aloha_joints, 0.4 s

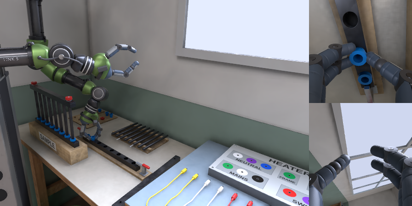R joints 0 -48 141 -1 -28 1, 404 -222 502, 97 0 25, -25 0 97, 30, tips 0 -24 146, 12 23 147, -12 23 147. L joints -30 -10 79 22 -97 38, 269 74 51, 8 3 -100, -98 -19 -8, 14, tips 0 15 143, 12 -15 146, -12 -16 146. Torso joints 831. Base. Camera 191 -1000 619, 34 88 -34, 94 -35 3
[-0.525, -0.177, 1.384, 0.382, -1.693, 0.668, 0.11, 0.000, 0.015, 0.143, 0.012, -0.015, 0.146, -0.012, -0.016, 0.146, -0.003, -0.840, 2.460, -0.012, -0.490, 0.013, 0.24, 0.000, -0.024, 0.146, 0.012, 0.023, 0.147, -0.012, 0.023, 0.147, 0.831, 0.000, 0.000, 0.000]

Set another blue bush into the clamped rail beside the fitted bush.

[-0.524, -0.177, 1.384, 0.384, -1.693, 0.666, 0.12, 0.000, 0.017, 0.143, 0.012, -0.017, 0.146, -0.012, -0.018, 0.146, -0.003, -0.840, 2.460, -0.012, -0.490, 0.013, 0.24, 0.000, -0.024, 0.146, 0.012, 0.023, 0.147, -0.012, 0.023, 0.147, 0.831, 0.000, 0.000, 0.000]
